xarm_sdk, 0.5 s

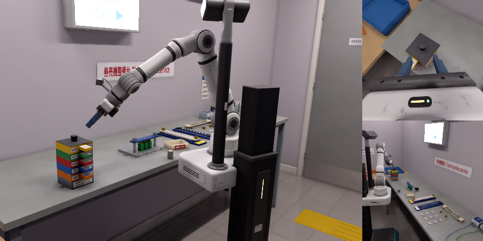R 162 622 262, 36 57 -74, 84 -54 0, 54. Base. Camera -1088 1024 576, 81 -54 -22, -55 -84 4
arm.set_servo_cartesian([162.5, 621.7, 261.6, -179.8, -42.5, 57.4])
arm.set_gripper_position(420)
base.move(0.0, 0.0, 0.0)

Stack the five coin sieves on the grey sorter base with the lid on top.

arm.set_servo_cartesian([149.3, 602.5, 283.4, -179.8, -42.3, 57.4])
